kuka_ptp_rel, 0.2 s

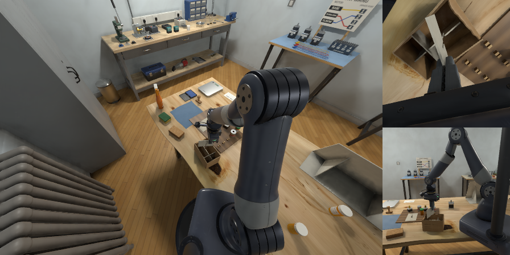R joints -26 38 100 0 42 -84, 424 177 158, 0 0 -100, 94 34 0, 2. Torso joints 572. Base. Camera 13 175 810, 58 17 -79, 28 -96 0

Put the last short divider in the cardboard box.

PTP_REL {A1 0.02, A2 1.53, A3 0.24, A4 0.00, A5 -1.77, A6 -0.02}
GRIP(0.3)
